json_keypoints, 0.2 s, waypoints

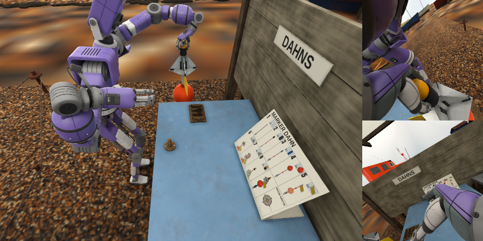R 262 -402 1290, 27 84 -47, 95 -31 0, 96, tips 15 -12 123, 21 106 124, 4 106 125, -13 107 122. L 460 357 1115, 0 0 -100, 96 29 0, 46, tips 14 -16 124, 24 -77 126, 6 -76 125, -10 -43 56. Base. Camera 408 -927 1658, 1 71 -71, 100 -3 -2
{"right": {"points": [230.1, -503.1, 1346.3, 207.3, -384.5, 1290.0, 317.7, -420.2, 1289.6], "thumb": [15.0, -12.1, 123.0], "index": [21.1, 105.7, 124.2], "middle": [4.0, 106.4, 125.3], "ring": [-12.5, 106.7, 121.6]}, "left": {"points": [459.4, 357.3, 1235.0, 491.1, 366.5, 1115.0, 428.2, 347.3, 1115.0], "thumb": [13.6, -15.7, 124.4], "index": [24.0, -76.9, 125.6], "middle": [6.1, -76.0, 125.1], "ring": [-9.9, -42.6, 55.9]}, "base": [0.0, 0.0, 0.000]}

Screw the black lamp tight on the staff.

{"right": {"points": [230.0, -502.9, 1346.5, 207.1, -384.2, 1290.2, 317.5, -419.9, 1289.8], "thumb": [14.9, -12.0, 123.1], "index": [21.1, 105.6, 124.3], "ring": [-12.6, 106.7, 121.6]}, "left": {"points": [459.4, 357.8, 1235.0, 493.3, 367.5, 1115.1, 426.2, 346.9, 1115.0], "thumb": [13.6, -13.9, 124.4], "index": [24.0, -78.5, 125.6], "middle": [6.1, -79.3, 125.1], "ring": [-9.9, -42.2, 56.1]}}
